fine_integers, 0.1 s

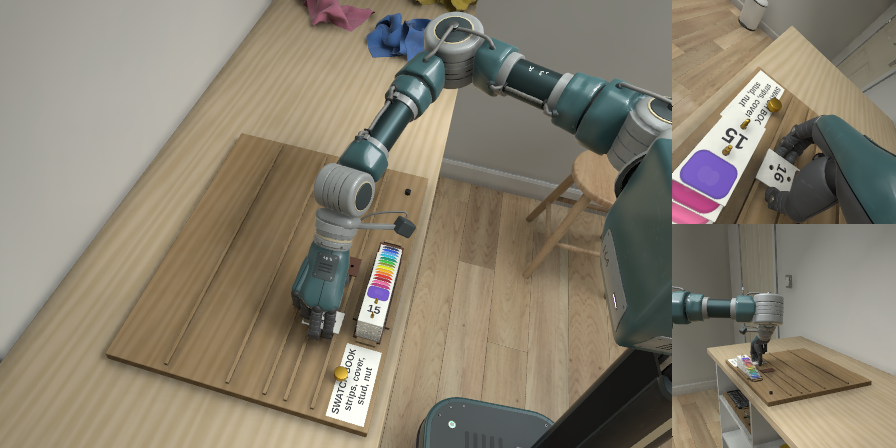R 480 33 32, 0 0 -100, 10 100 0, 35, tips 15 21 124, 24 71 125, 6 71 125, -10 41 62, -22 39 57. Base. Camera 442 506 815, 6 -65 -75, -98 -17 7
48021,3279,3249,1523,31363,10,3502,1510,2116,12411,2364,7137,12532,588,7100,12507,-1007,4054,6233,-2150,3939,5661,0,0,0

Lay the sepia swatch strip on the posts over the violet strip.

48071,3235,4097,1797,31363,25,2023,1603,3899,12029,2261,6133,12353,599,6211,12224,-1009,4058,5995,-2050,4041,5501,-3,4,0
